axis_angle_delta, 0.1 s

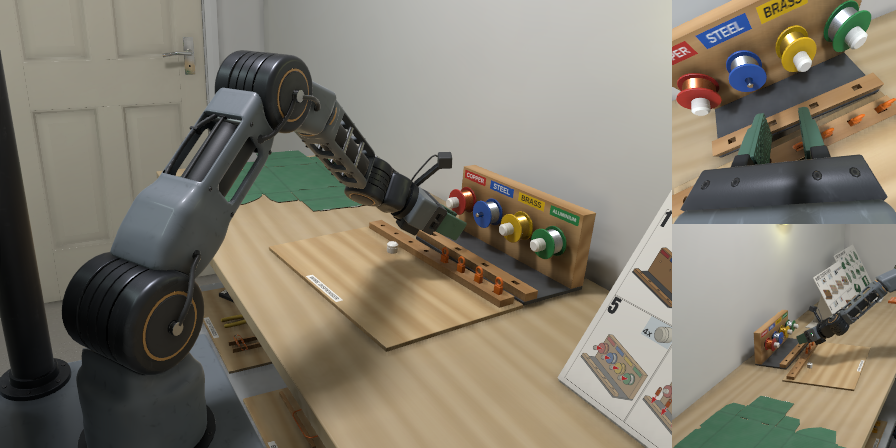R 656 239 893, 85 -17 -49, -22 -97 -4, 36. Base. Camera -4 -639 1314, 40 84 -37, 90 -43 2

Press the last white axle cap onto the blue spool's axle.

position: -2.5 3.2 -0.2; rotation: 0.17 0.75 -0.64 8.6
